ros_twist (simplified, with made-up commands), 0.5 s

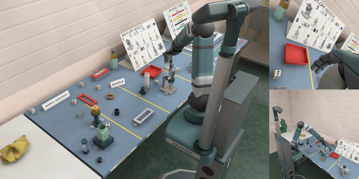R 444 -329 173, -2 -3 -100, 77 -63 0, 60, tips 10 9 124, 23 84 126, 6 84 126. Base. Camera -285 953 1058, 50 -63 -60, -78 -62 0

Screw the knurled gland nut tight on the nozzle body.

twist: {linear: {x: -0.085, y: -0.025, z: -0.006}, angular: {x: -0.31, y: 0.19, z: 0.35}}
gripper: {position: 0.045}
thumb: {thumb_x: 0.003, thumb_y: 0.009, thumb_z: 0.000}
index: {index_x: 0.000, index_y: -0.003, index_z: 0.000}
middle: {middle_x: 0.000, middle_y: -0.002, middle_z: -0.001}
cmd_vel: {linear: {x: 0.000, y: 0.000}, angular: {z: 0.000}}
